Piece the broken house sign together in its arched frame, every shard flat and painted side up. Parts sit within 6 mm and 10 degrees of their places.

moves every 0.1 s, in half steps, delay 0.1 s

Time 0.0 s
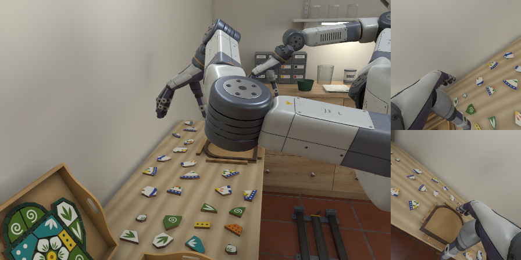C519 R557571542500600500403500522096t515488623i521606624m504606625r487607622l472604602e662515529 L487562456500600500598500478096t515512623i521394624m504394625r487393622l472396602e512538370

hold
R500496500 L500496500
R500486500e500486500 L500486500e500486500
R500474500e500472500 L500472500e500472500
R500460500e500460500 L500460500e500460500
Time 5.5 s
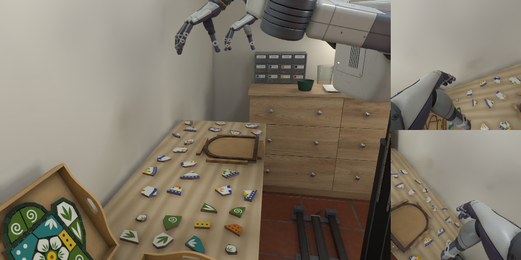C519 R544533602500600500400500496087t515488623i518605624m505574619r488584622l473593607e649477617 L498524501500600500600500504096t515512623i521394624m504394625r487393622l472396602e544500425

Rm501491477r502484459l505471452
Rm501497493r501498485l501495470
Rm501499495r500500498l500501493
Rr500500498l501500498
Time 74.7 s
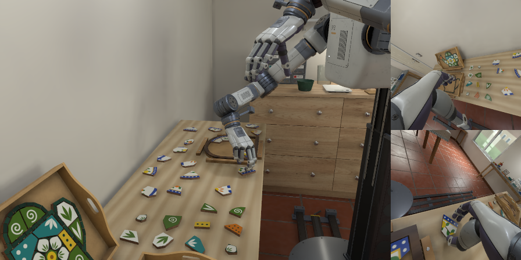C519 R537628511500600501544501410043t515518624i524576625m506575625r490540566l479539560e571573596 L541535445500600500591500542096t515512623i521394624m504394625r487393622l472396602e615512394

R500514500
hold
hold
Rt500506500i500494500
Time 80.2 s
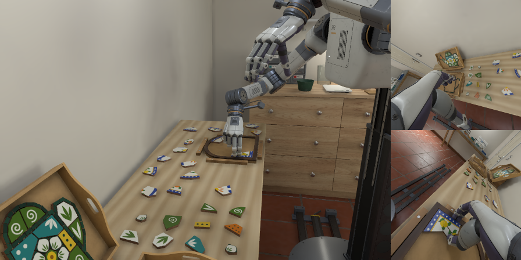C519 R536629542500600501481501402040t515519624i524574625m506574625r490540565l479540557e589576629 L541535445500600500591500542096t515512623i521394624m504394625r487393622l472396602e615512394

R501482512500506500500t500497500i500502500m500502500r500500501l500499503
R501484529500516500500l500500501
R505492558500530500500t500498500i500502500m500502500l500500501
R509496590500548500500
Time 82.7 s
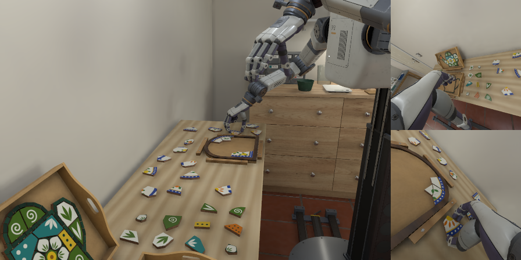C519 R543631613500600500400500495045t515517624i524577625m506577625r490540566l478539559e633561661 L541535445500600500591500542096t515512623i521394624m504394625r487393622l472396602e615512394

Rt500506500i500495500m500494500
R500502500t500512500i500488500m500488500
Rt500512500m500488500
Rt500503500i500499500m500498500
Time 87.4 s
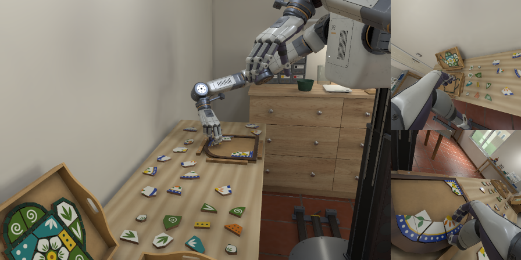C519 R513628573500600500539500408035t515522624i523571625m506573625r490543556l478542551e573564624 L541535445500600500591500542096t515512623i521394624m504394625r487393622l472396602e615512394

hold
hold
Rm500491498
Rt501511497i500496499m500494498r500499502l500499501
Rt500503499i500501500m500499499r500498506l501498505
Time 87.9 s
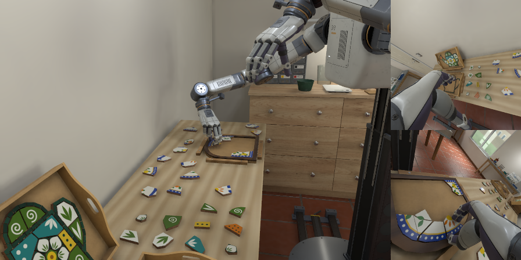C519 R513628573500600500539500408036t515522624i524571625m506573625r490543556l478542551e572564624 L541535445500600500591500542096t515512623i521394624m504394625r487393622l472396602e615512394

Rt500497500i500504500m500502500r500499506l501498508
Rt499495501m500502500r500498508l501498507
Ri500504500r500499505
R500498500i500501500l500500502
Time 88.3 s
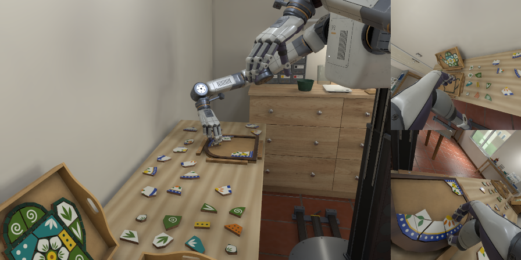C519 R513628573500600501539500408041t515519624i524575625m506575625r490541564l479539558e572564624 L541535445500600500591500542096t515512623i521394624m504394625r487393622l472396602e615512394

R501490502r500500502l500500501
R500484500500502500500t500507500i500496500m500495500r500500501
R494486502500514500500i500496500
R486490508500530500500i500496500m500495500
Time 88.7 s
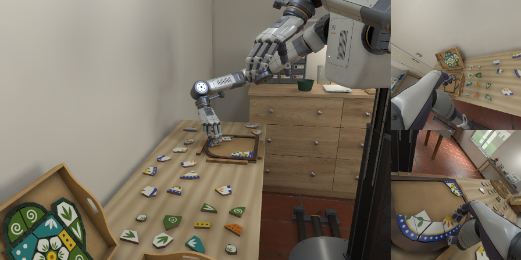C519 R513626573500600501538501408039t515520625i524574625m506573625r490540566l479539560e573563625 L541535445500600500591500542096t515512623i521394624m504394625r487393622l472396602e615512394

R476496515500556500500i500496500m500497500
R467498516500576500500t500504499i500499500
R463498520500586500500t501509498i500497500m500496499r500500498l500500498
R463498520500588500500t500500499i500499500m500499500r499500500l501500500
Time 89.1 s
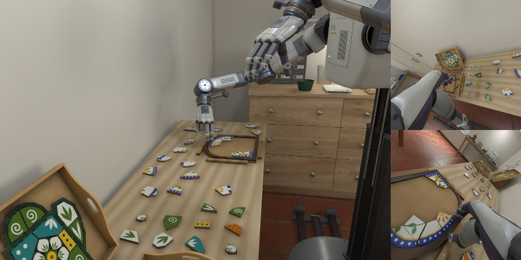C519 R507625576501600501496501400029t515526624i524570625m506569625r490540566l479539560e577565630 L541535445500600500591500542096t515512623i521394624m504394625r487393622l472396602e615512394

R460500520500590503500t500498500r500500501l500500501e533502535
R460500520500590503500r500500501l500500501
R461500518501588502500
R463502517500590500500
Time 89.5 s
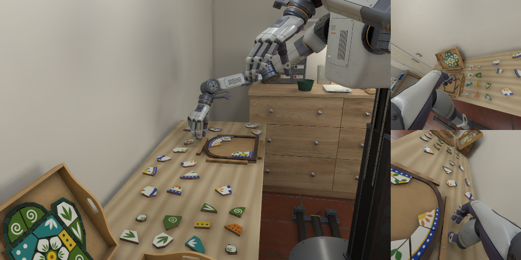C519 R498625581501600501432501427028t515525624i524569625m506568625r490540566l479539560e584566637 L541535445500600500591500542096t515512623i521394624m504394625r487393622l472396602e615512394

R461502518500590500500
R460504520501592502500
R460508520501590502500
R461512518501586502500
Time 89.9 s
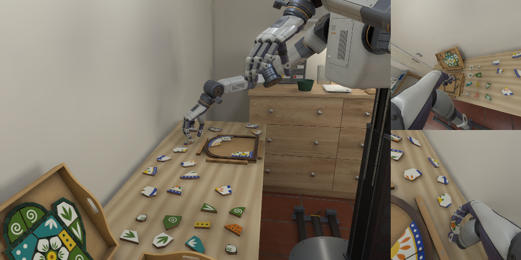C519 R491626584501600500403501475028t515525624i524569625m506568625r490540566l478539560e585569634 L541535445500600500591500542096t515512623i521394624m504394625r487393622l472396602e615512394

R471512514501568502500
R481508509503546500500
R491504504502524499500
hold
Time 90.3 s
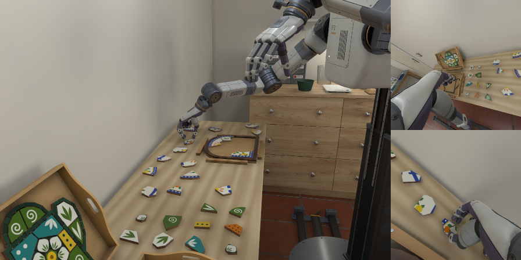C519 R486628587501600499402501518028t515525624i524569625m506568625r490540566l478539560e583575624 L541535445500600500591500542096t515512623i521394624m504394625r487393622l472396602e615512394

hold
R500500500501500502500
hold
hold
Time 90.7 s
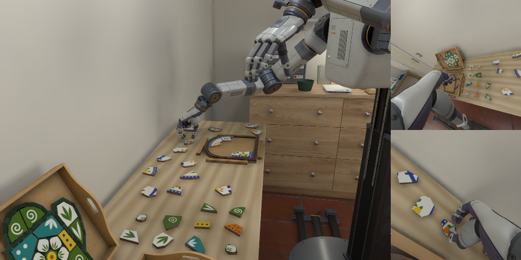C519 R486627587500600500402500519028t515525624i524569625m506568625r490540566l478539560e582575623 L541535445500600500591500542096t515512623i521394624m504394625r487393622l472396602e615512394

hold
R501512502500496500500
R501522502500494500500
R501522502
R499514498500498500500
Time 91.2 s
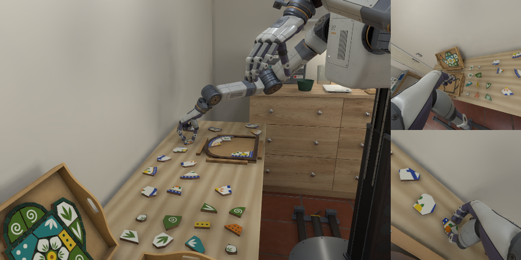C519 R486630587500600500401500517028t515525624i524569625m506568625r490540566l478539560e583575623 L541535445500600500591500542096t515512623i521394624m504394625r487393622l472396602e615512394

hold
hold
hold
Rt500504500i500496500m500495500
hold
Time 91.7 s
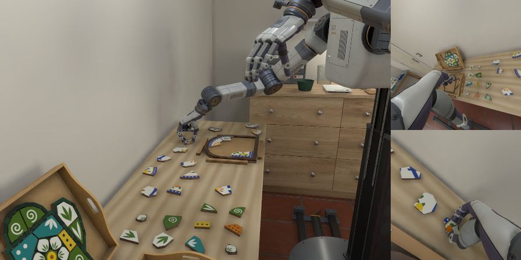C519 R486631587500600500401500516028t515525624i524569625m506568625r490540566l478539560e583576623 L541535445500600500591500542096t515512623i521394624m504394625r487393622l472396602e615512394

Rm500495500
Rt500504500i500496500m500501499
Rt500499500i500496500
Ri500496500
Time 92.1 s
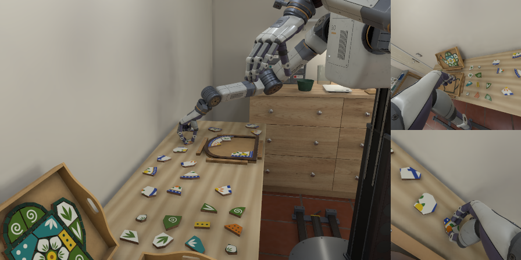C519 R486631587500600500401500516023t515527624i524565625m506566626r490540566l478539560e583575623 L541535445500600500591500542096t515512623i521394624m504394625r487393622l472396602e615512394

Ri500495500
Ri500495500
Rt501501500i500499500
Rt501508499i499498499m500498500r500500499l500500499
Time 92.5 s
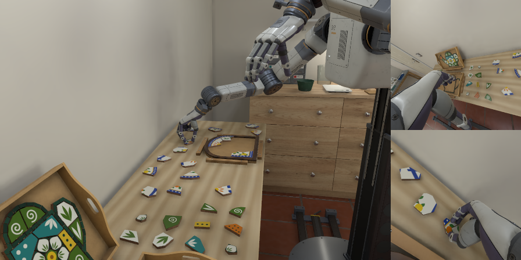C519 R485631587500600500401500516023t514526624i524561626m506567625r490540566l478539560e583575623 L541535445500600500591500542096t515512623i521394624m504394625r487393622l472396602e615512394

Rt502515497i499495498m500495499r500500497l501500497
Rt502518495i499493497m500493498
Rr500500497
Rr500500497l501500497
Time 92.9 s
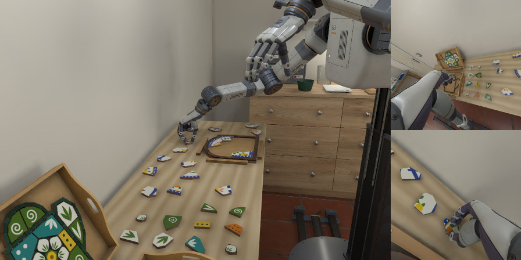C519 R486631587500600500401500516021t514528624i524561625m506566625r490540564l479539557e583575623 L541535445500600500591500542096t515512623i521394624m504394625r487393622l472396602e615512394

hold
Rr500500497
Rr500500497l500500498
hold
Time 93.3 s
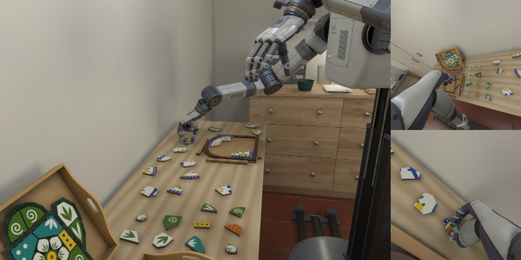C519 R486631587500600500401500516021t514528624i524562625m507566625r490540560l479539555e583575623 L541535445500600500591500542096t515512623i521394624m504394625r487393622l472396602e615512394

R498502501
R498498501r500501498l500501498
R498492501
R500486500
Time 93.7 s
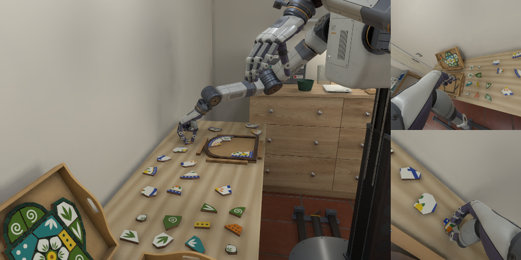C519 R486631587500600500401500516020t514528624i524561625m507566625r490540558l479540552e583575623 L541535445500600500591500542096t515512623i521394624m504394625r487393622l472396602e615512394

R500480500
R503478500500498500500r499501499l500501499
R508478501500484500500
R517482500500466500500
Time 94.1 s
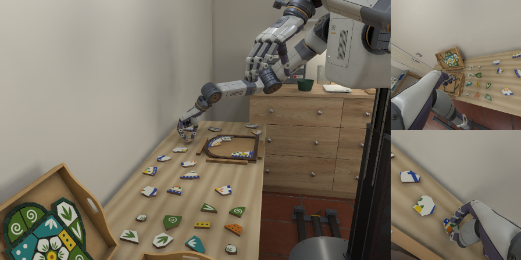C519 R486627587500600500401500515020t513529624i524561625m507566625r490541557l478541551e583575624 L541535445500600500591500542096t515512623i521394624m504394625r487393622l472396602e615512394

R532486499499440498500r500502499l500501500
R546492499499418498500
R553496501500408500500
R553498501500404500500
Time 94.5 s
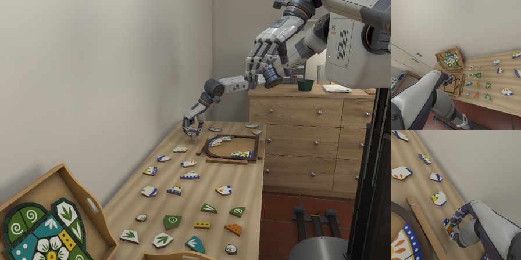C519 R495625587501600501408501461020t513529624i524561625m507566625r490543556l478542551e587569637 L541535445500600500591500542096t515512623i521394624m504394625r487393622l472396602e615512394

R552498499500404500500
R550500498499402498500
R552500497499402498500
R552500499497402500500
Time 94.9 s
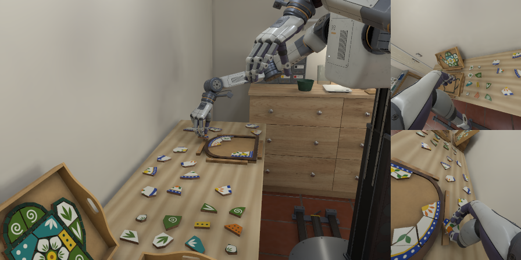C519 R504624587500600502446502416020t513529624i524561625m507566625r490543556l478542551e587564642 L541535445500600500591500542096t515512623i521394624m504394625r487393622l472396602e615512394

R553500498499402498500
R552500497499404498500
R552500497499404498500
R552500497499402498500
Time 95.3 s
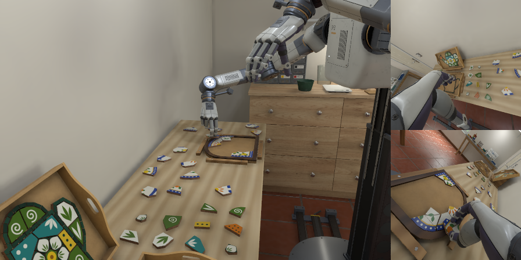C519 R515624587499600501511501401020t513529624i524561625m507566625r490543556l478542551e583562640 L541535445500600500591500542096t515512623i521394624m504394625r487393622l472396602e615512394

R553500498500402497500
R553500498502402499500
R553500498502402499500e471488477
R553502498502404499500e473488480
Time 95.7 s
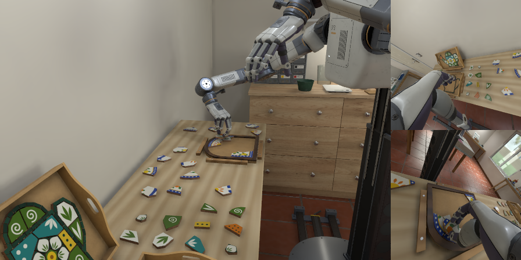C519 R525624586498600500572501431020t513529624i524561625m507566625r490543556l478542551e577561634 L541535445500600500591500542096t515512623i521394624m504394625r487393622l472396602e615512394

R552504499503404498500
R549506499502408499500e481488487
R539506499502426499500e481480494
R527504500502450499500e484478499
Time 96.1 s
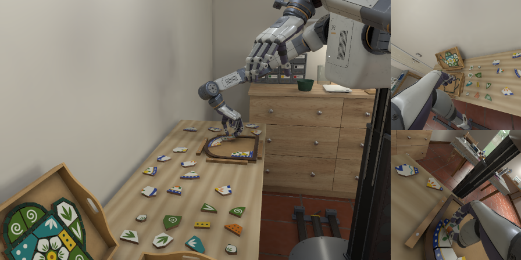C519 R536625586498600500599502490020t513529624i524561625m507566625r490543556l478542551e573559631 L541535445500600500591500542096t515512623i521394624m504394625r487393622l472396602e615512394

R513502501500476497500e493486500
R506502501500492497500e494492499
hold
R500500500
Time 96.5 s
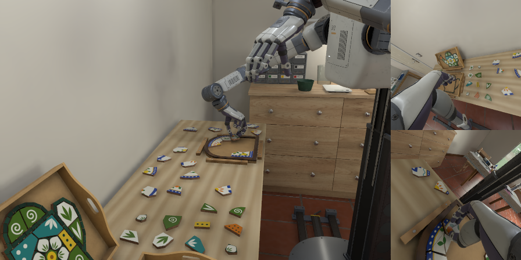C519 R538626586500600500600500506020t513529624i524561625m507566625r490543556l478542551e571556631 L541535445500600500591500542096t515512623i521394624m504394625r487393622l472396602e615512394

hold
R500500500
R503502500500504500500
R504506502
R504510502
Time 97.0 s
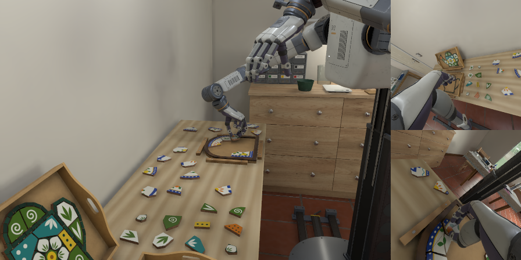C519 R539626586500600500600500504020t513529624i524561625m507566625r490543556l478542551e571556631 L541535445500600500591500542096t515512623i521394624m504394625r487393622l472396602e615513394

R501510502
R498508501
R497504502500498500500
R497502502500496500500
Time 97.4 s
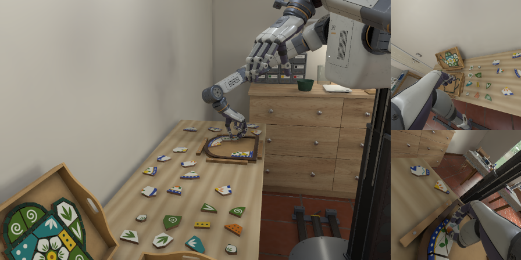C519 R539628586500600500600500504020t513529624i524561625m507566625r490543556l478542551e572556631 L541535445500600500591500542096t515512623i521394624m504394625r487393622l472396602e615513394

R497500502
hold
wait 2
Rt503514496i498494498m499494498r500500501
Rt502508498i499499499m499497499r500499504l501498502
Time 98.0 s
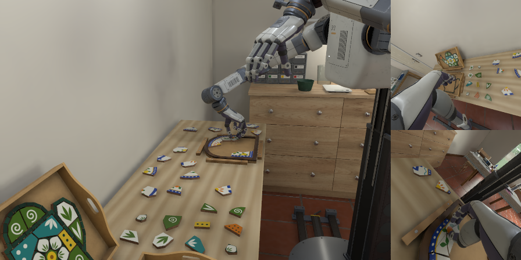C519 R538628587500600500600500506020t513529624i524561625m507566625r490543556l478542551e571556631 L541535445500600500591500542096t515512623i521394624m504394625r487393622l472396602e615513394

Rt502500500i500504500m500501500r500497509l501499505
Rt502497500i500506500m500502500r500499506l501498505
Rt501496500i500506500r500499503
Rr500500502
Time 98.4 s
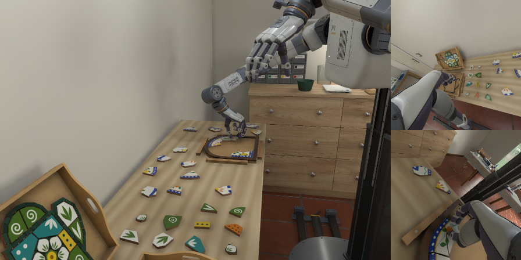C519 R538628587500600500600500506022t515529624i524565625m506567625r490541563l479540555e571556631 L541535445500600500591500542096t515512623i521394624m504394625r487393622l472396602e615513394

R500496500t500499500i500501500r500500502l500500502
R500486500r500500502l500500502
R506484508500504500500t500488500i500512500m500512500r500500502
R515488524500512500500t500485500i500514500m500514500l500500502
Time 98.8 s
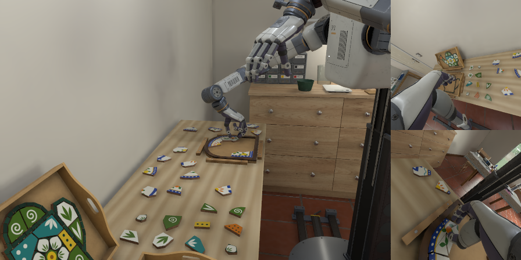C519 R538627587500600500600500506028t515526624i524568625m506568625r490541565l479540557e571556631 L541535445500600500591500542096t515512623i521394624m504394625r487393622l472396602e615513394

R529496550500526500500
R544498577500540500500
R554498594500550500500m500502500l500499501
R557498602500554500500
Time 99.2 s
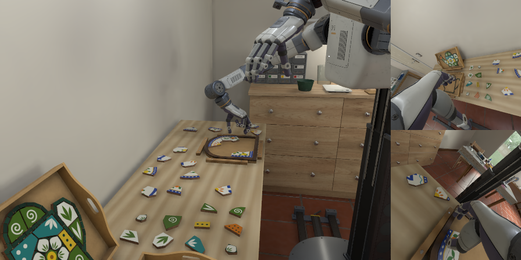C519 R544625596500600500599500489056t515511624i524582625m506582625r490541566l478540559e579554642 L541535445500600500591500542096t515512623i521394624m504394625r487393622l472396602e615513394

R557500602500554500500
R559500601500554500500
R559502601500554500500
R558506599500552500500
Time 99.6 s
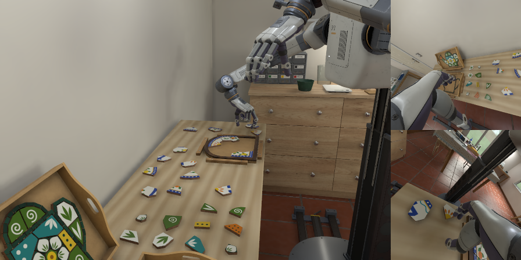C519 R556625617500600501588501452057t515510624i524582625m506583625r490541566l478539560e598547660 L541535445500600500591500542096t515512623i521394624m504394625r487393622l472396602e615513394

R548510586498546501500
R536512563500534500500
R520510537500520500500
R508506514
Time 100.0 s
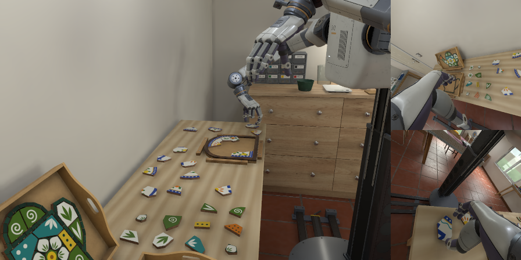C519 R567627636500600501566501425057t515510624i524582625m506583625r490541566l478539560e614537669 L541535445500600500591500542096t515512623i521394624m504394625r487393622l472396602e615513394

hold
R500500500
hold
R500502500
R500512500
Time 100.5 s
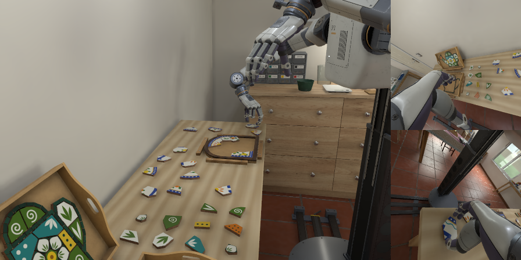C519 R567627637500600501565501424057t515510624i524582625m506583625r490541566l478539560e614537669 L541535445500600500591500542096t515512623i521394624m504394625r487393622l472396602e615513394

R502520499
R502520499
R500514500
hold
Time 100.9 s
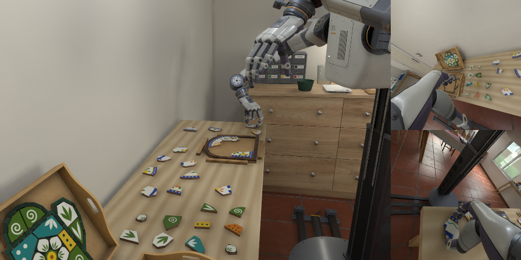C519 R567631636500600501565501424057t515510624i524582625m506583625r490541566l478539560e613539668 L541535445500600500591500542096t515512623i521394624m504394625r487393622l472396602e615513394

hold
Rt500507500i500494500
Rt500513500i500488500
Rt500513500i500488500
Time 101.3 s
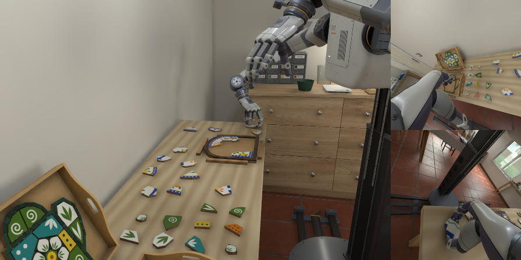C519 R567631636500600501565501424054t515513624i524581625m506583625r490541566l478539560e613539668 L541535445500600500591500542096t515512623i521394624m504394625r487393622l472396602e615513394

Rt500503500i500499500m500496500l501500499
Rt501507499i499498499m500494499r500500498l501501498
Rt501508498i499497499m500494499r500500497l501500497
Rt501509498m500495499
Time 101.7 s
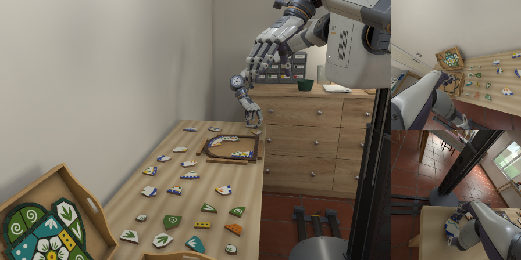C519 R567631636500600500565501424047t515517624i524578625m506580625r490541565l479539559e613539668 L541535445500600500591500542096t515512623i521394624m504394625r487393622l472396602e615513394

Rt501510499i500495500m500495500r500500497l500500497
Rt501511498m500494499r500500497
Rt501513498i500494499m500493499l501501498
Rt501514498i499494499r500500497l501501498
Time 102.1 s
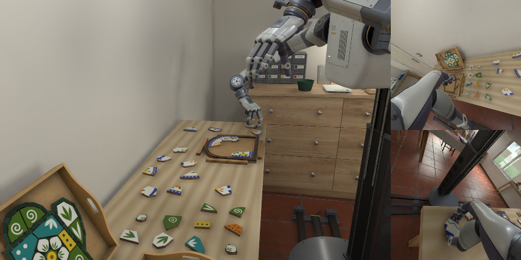C519 R567631636500600500565500424047t515517624i524578625m507580625r490540561l479539555e613539668 L541535445500600500591500542096t515512623i521394624m504394625r487393622l472396602e615513394

R500500500
R500496500t501516497i499493499m500492498r500500497l500500498
R500488500
R500482500r500501498l500501498
R500478500
